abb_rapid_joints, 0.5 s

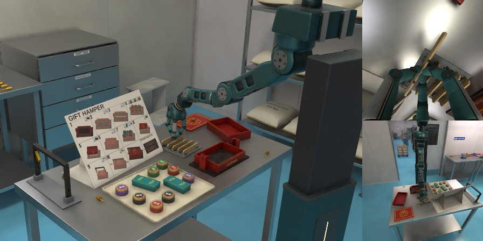R joints -4 47 30 20 -37 151, 682 62 40, 6 2 -100, -93 -35 -6, 0, tips 0 -11 153, 6 3 149, -6 3 151. Torso joints 786. Base. Camera -916 1076 936, 77 -50 -40, -53 -84 4
MoveAbsJ [-3.5,47.4,30.4,19.6,-37.2,151.4], vmax, fine, tool0;
g_MoveTo 0.0;
Set_thumb [0.0,-11.2,152.6];
Set_index [5.7,3.3,149.2];
Set_middle [-5.6,3.2,150.6];
Set_torso [786.2];
Set_base [0.0,0.0,0.0];

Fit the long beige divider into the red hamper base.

MoveAbsJ [1.2,36.6,63.9,17.5,-63.4,154.4], vmax, fine, tool0;
g_MoveTo 25.8;
Set_thumb [0.0,16.6,135.1];
Set_index [-19.5,-11.7,127.9];
Set_middle [21.0,-12.0,126.8];
